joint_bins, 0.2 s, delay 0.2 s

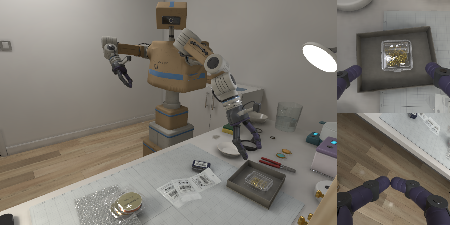R joints 97 5 -83 77 -51 17 138, 419 128 234, -4 74 -67, 85 38 38, 0, tips 0 -13 144, 0 3 144. L joints 109 21 116 78 27 14 -19, 321 767 118, -4 56 -83, 100 5 -1, 82, tips 0 49 146, 0 -49 147. Torso joints 424. Camera 891 1013 428, -61 -72 -32, -77 64 3

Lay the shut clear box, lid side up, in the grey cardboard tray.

done
